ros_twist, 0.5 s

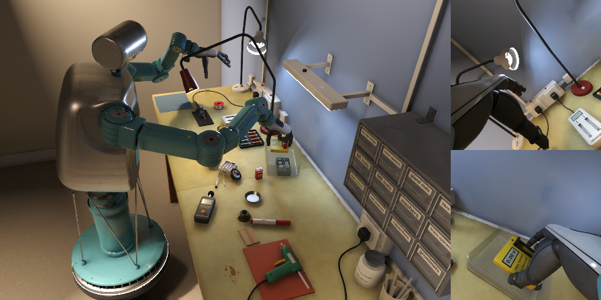R 718 -176 93, 5 16 -99, 94 -33 -1, 45, tips 16 6 125, 14 88 125, 6 45 63. L 572 249 254, 39 0 -92, -92 0 -39, 96, tips 15 12 123, 21 -106 124, 4 -106 125. Camera 177 -1290 910, 22 79 -57, 96 -27 0

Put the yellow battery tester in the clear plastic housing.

right_twist: {linear: {x: 0.050, y: 0.054, z: 0.002}, angular: {x: 0.01, y: -0.01, z: 0.04}}
right_gripper: {position: 0.030}
right_thumb: {thumb_x: 0.000, thumb_y: 0.000, thumb_z: 0.000}
right_index: {index_x: 0.000, index_y: 0.000, index_z: 0.000}
right_middle: {middle_x: 0.000, middle_y: 0.000, middle_z: 0.000}
left_twist: {linear: {x: 0.000, y: 0.000, z: 0.000}, angular: {x: 0.00, y: 0.00, z: 0.00}}
left_gripper: {position: 0.096}
left_thumb: {thumb_x: 0.000, thumb_y: 0.000, thumb_z: 0.000}
left_index: {index_x: 0.000, index_y: 0.000, index_z: 0.000}
left_middle: {middle_x: 0.000, middle_y: 0.000, middle_z: 0.000}
